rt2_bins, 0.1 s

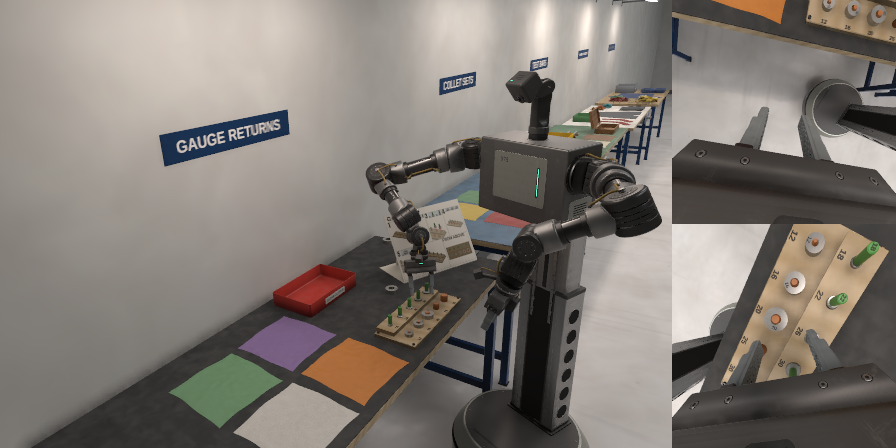R 404 -175 104, 13 28 -95, 89 -45 -1, 61. L 502 233 213, 12 -32 -94, -94 -35 0, 42. Base. Camera 1478 1082 985, -47 -81 -34, -86 51 -5

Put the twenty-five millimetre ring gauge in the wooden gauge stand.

0 126 112 129 119 133 120 101 128 128 128 128 128 128 157 128 128 128
